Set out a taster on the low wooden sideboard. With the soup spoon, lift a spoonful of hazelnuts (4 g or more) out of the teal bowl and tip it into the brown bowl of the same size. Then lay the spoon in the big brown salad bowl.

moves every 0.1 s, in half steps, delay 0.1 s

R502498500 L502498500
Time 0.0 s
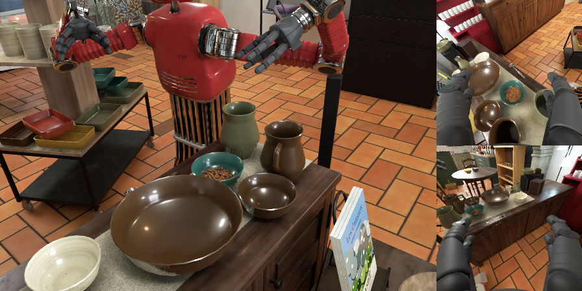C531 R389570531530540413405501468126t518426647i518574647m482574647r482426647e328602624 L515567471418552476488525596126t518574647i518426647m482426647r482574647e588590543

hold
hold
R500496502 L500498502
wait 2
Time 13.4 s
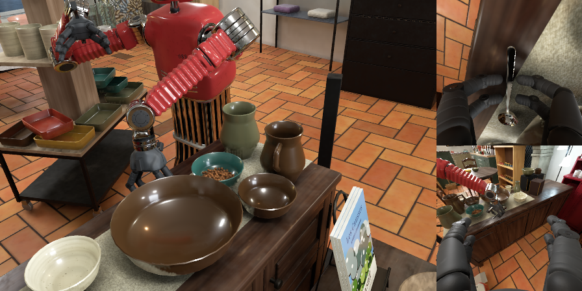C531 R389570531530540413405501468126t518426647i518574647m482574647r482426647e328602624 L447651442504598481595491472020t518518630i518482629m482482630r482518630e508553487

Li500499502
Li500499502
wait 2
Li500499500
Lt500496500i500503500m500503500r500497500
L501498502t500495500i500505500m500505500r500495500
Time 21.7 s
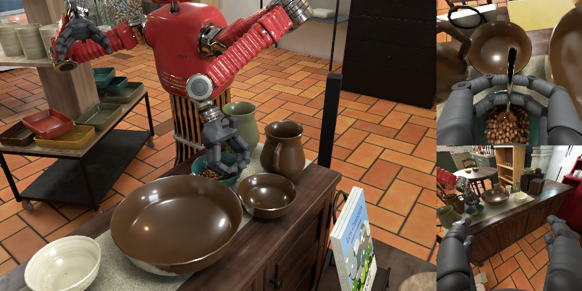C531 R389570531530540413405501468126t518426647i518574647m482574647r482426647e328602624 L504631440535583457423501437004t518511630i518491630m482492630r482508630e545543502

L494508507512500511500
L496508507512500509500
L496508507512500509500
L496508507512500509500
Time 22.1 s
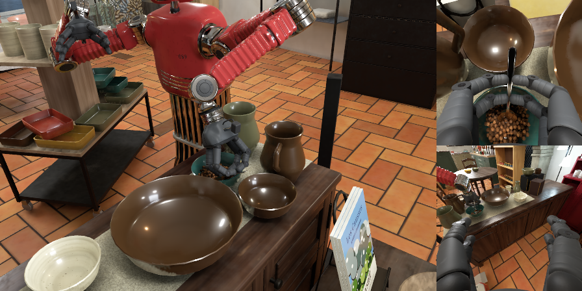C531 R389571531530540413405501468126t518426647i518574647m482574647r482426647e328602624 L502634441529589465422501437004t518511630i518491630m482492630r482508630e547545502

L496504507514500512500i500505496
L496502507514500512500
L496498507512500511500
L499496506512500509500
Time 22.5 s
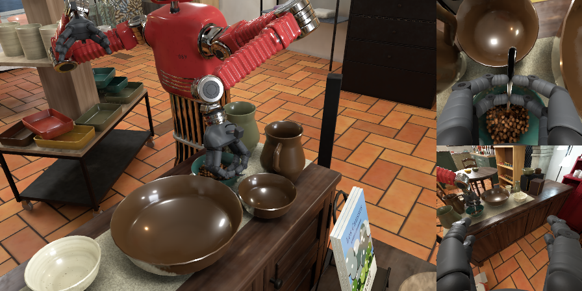C531 R389571531530540413405501468126t518426647i518574647m482574647r482426647e328602624 L501636443522594474422501437004t518511630i518491629m482492630r482508630e550549502

L499496506514500510500
L499496504516500512500
L500494502518500513500
L502490500519500515500
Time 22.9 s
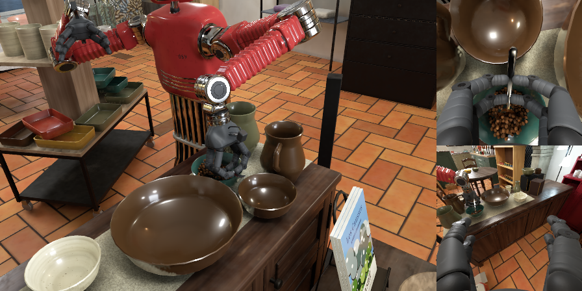C531 R389571531530540413405501468126t518426647i518574647m482574647r482426647e328602624 L500635444515598484422501437004t518511630i518492629m482492630r482509630e552551503

L503488497519500515500
L505484495519500515500
L505478495518500513500
L508468492514500512500
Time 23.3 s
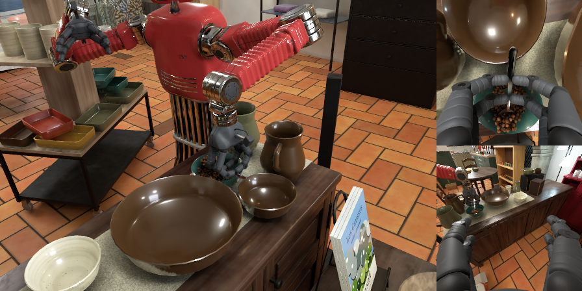C531 R389570531530540413405501468126t518426647i518574647m482574647r482426647e328602624 L501633443504600497422502437004t518511630i518492629m482492630r482509630e554554502

L511462488510500509500i500504498m500502500r500497498
L511468488
L508476492504500501500
L505486495
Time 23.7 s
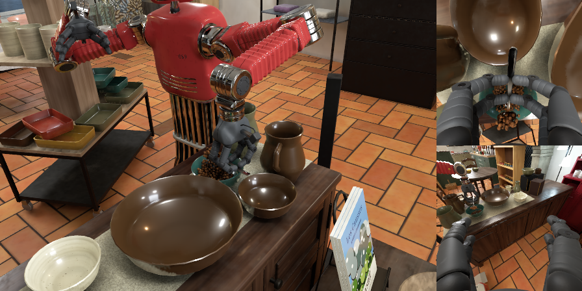C531 R389570531530540413405501468126t518426647i518574647m482574647r482426647e328602624 L502627441500600503422502437004t518511630i518492629m482492630r482509630e554555502

hold
hold
hold
hold
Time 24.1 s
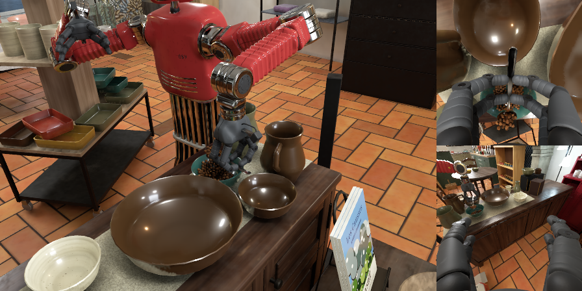C531 R389571531530540413405501468126t518426647i518574647m482574647r482426647e328602624 L503626441500600504422502437004t518511630i518492629m482492630r482509631e553554502

hold
hold
hold
L509492496
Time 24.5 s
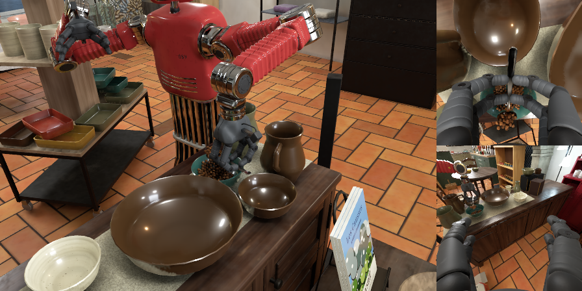C531 R389570531530540413405501468126t518426647i518574647m482574647r482426647e328602624 L503626441500600504422502437004t518511630i518492629m482492630r482509631e553554502

L518488486498500500500
L534480469497498497500
L550474457495498497500
L561470445493498494500
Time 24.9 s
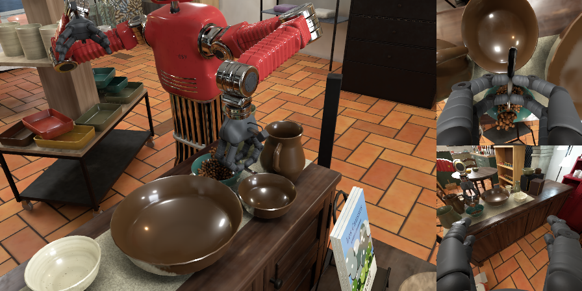C531 R389570531530540413405501468126t518426647i518574647m482574647r482426647e328602624 L508624436501600503423502437004t518511630i518492629m482492630r482509631e553554502

L564472441492498492500
L564476441490498489500
L566482440488498489500
L566490440486498488500i500503499r500496497
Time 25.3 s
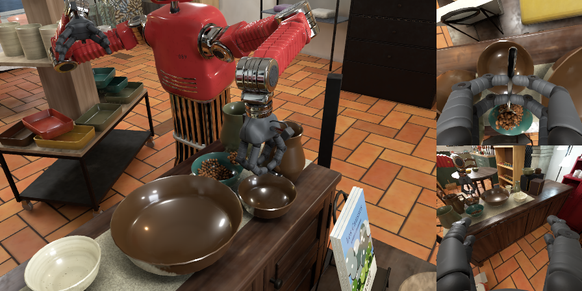C531 R389571531530540413405501468126t518426647i518574647m482574647r482426647e328602624 L521619424506600497424503436004t518511630i518492629m482492630r482509631e550552501

L567492438485498486500
L561492445480498481500
L552490455475498477500
L528486478471500474500
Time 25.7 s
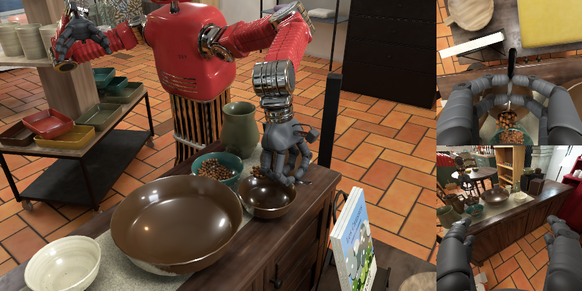C531 R389571530530540413405501468126t518426647i518574647m482574647r482426647e328602624 L534618411518597485425504434004t518511630i518491630m482492630r482509630e546552498

L504482499471500474500e523482522
L489480512471500474500e523480524
L486480515471500474500
L485480519471500474500
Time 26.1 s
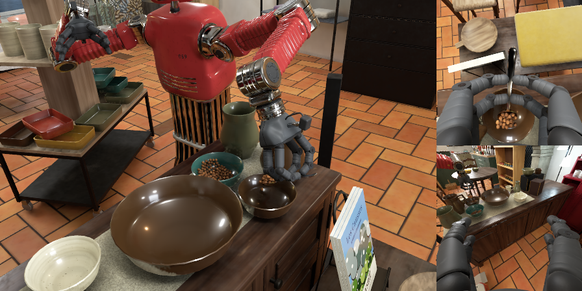C531 R389570531530540413405501468126t518426647i518574647m482574647r482426647e328602624 L536615410535588466426504433004t518511630i518491630m482492630r482509630e550549502

L483480520471500474500
L482484522473500475500
L482488522473500475500
L482488522473500475500
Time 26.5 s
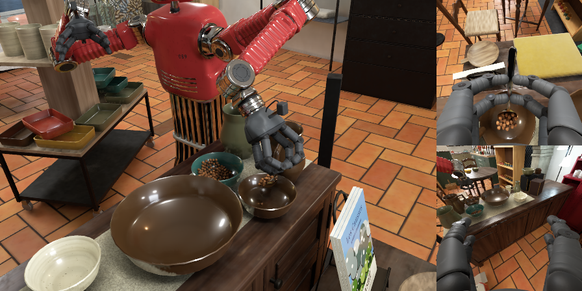C531 R389570531530540413405501468126t518426647i518574647m482574647r482426647e328602624 L532611413549571450426504433004t518511630i518491630m482492630r482509630e549542505

L482490522474500473500
L482492522473498475500
L480494524473498475500
L480494524471500474500
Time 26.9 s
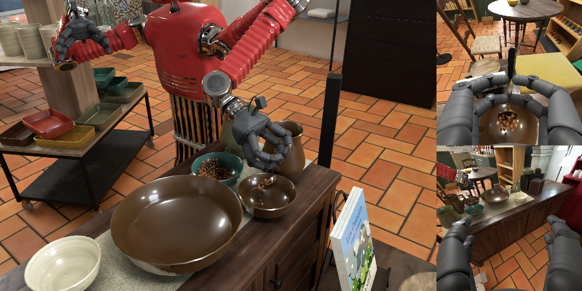C531 R389571531530540413405501468126t518426647i518574647m482574647r482426647e328602624 L529609417561550438427504431004t518511630i518491630m482492630r482509630e543537505

L480496524473500475500
L480500524473500475500
L479502526472500473500
L480504524473500475500
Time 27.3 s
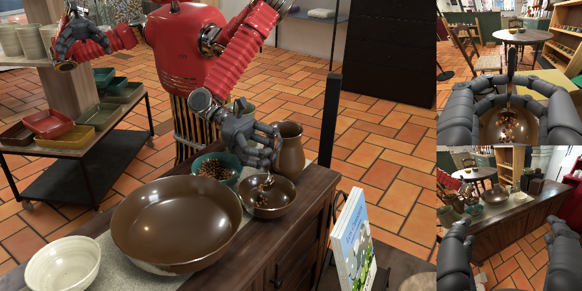C531 R389570531530540413405501468126t518426647i518574647m482574647r482426647e328602624 L525609422568525431428504431004t518511630i518491630m482492630r482509630e533536500

L482506522475500477500
L488504516481500483500
L491502512486500488500
L496500507493500494500
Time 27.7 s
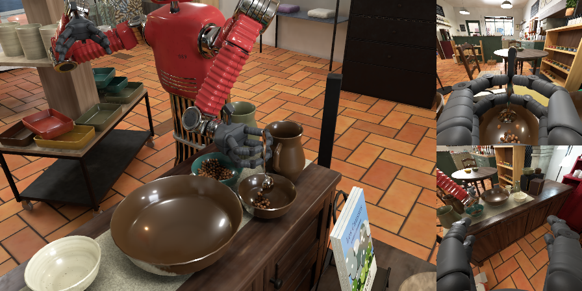C531 R389571530530540413405501468126t518426647i518574647m482574647r482426647e328602624 L521609425570504428428503431004t518511630i518491630m482492630r482509630e521540494

L499498504
hold
hold
hold
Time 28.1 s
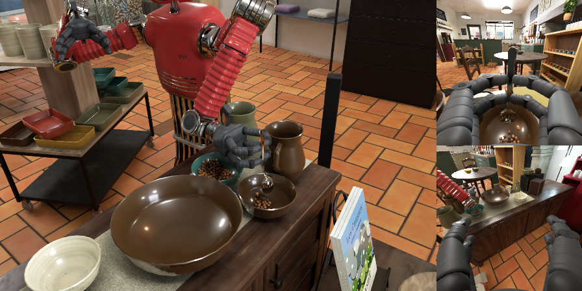C531 R389570531530540413405501468126t518426647i518574647m482574647r482426647e328602624 L521610426570501428428503430004t518511630i518491630m482492630r482509630e519541493

hold
hold
hold
L506494501499500506500
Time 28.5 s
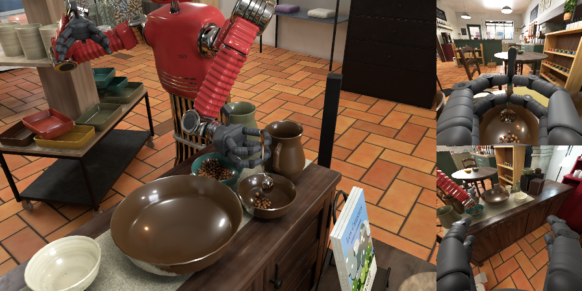C531 R389571531530540413405501468126t518426647i518574647m482574647r482426647e328602624 L521610426570501428428503430004t518511630i518491630m482492630r482509630e519541493

L510488500499500512500
L518480500497498522500
L523474499496498532500
L525474498495498538500
